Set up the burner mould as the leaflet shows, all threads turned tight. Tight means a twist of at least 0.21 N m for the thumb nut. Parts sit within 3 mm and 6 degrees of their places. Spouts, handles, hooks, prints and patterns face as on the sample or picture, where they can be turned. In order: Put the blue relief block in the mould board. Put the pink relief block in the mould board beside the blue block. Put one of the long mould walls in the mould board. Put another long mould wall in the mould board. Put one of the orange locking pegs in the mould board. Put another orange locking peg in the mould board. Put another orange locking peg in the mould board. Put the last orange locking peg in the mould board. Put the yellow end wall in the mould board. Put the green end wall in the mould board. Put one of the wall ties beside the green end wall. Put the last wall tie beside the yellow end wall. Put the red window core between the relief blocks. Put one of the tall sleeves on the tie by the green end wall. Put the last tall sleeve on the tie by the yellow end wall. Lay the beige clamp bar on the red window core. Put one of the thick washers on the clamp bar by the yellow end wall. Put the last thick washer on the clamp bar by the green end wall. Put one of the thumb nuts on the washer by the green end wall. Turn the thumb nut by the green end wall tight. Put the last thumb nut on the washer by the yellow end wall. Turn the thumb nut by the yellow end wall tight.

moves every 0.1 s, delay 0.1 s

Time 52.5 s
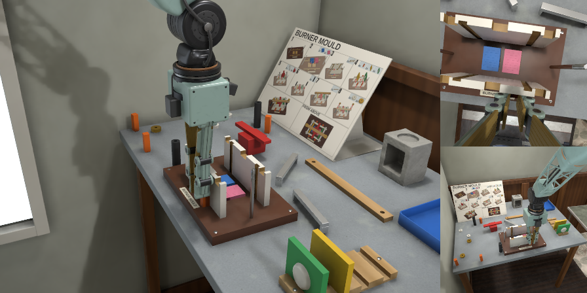C527 R492622452500600500543500410015e418453416

R500509500
hold
hold
hold
R500505500
R500507500
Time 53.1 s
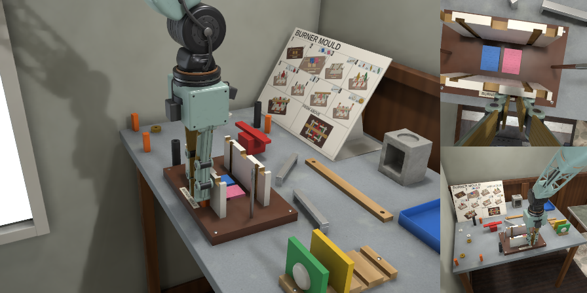C527 R492624452500600500543500410015e418454416

R500508500
R500508500
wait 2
R500506500
R500503500
R500501500
R500499500
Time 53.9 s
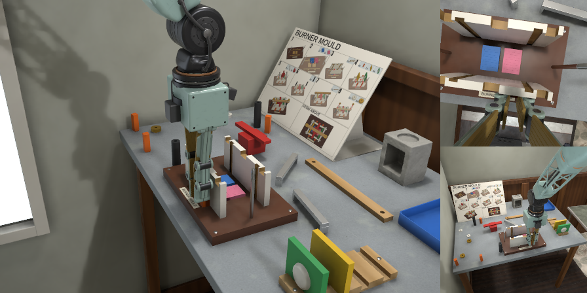C527 R492625452501600500543500410015e419455416

hold
hold
R500499500500500500513
hold
hold
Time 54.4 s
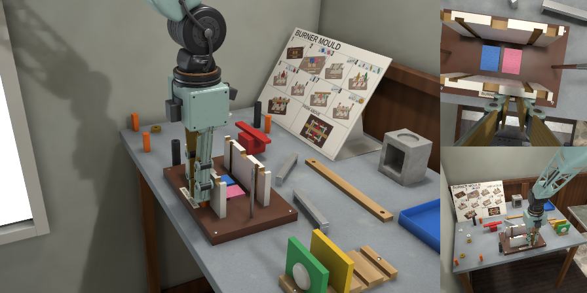C527 R492625452500600500543500410023e419455416

hold
R500495500
R500487500
R500478500
R500472500
